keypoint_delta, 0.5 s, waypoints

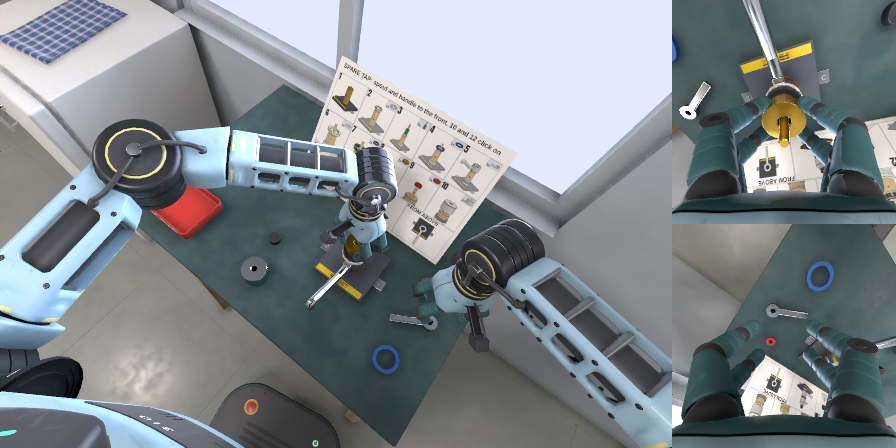R 211 586 171, 0 100 0, -100 0 -3, 46, tips 19 -32 131, 19 31 131, -19 31 131, -19 -31 131. L 75 640 317, 0 100 0, -59 0 81, 27, tips 19 22 130, 19 -21 131, -19 -22 131, -19 22 130. Base. Camera 757, 4 87 49, 100 -5 0

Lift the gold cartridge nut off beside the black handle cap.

R500500500504500500495500500t500500500i500500500m500500499r500500500 L499498500498499472504499528t500490497i500518494m500518494r500484494 B500500500
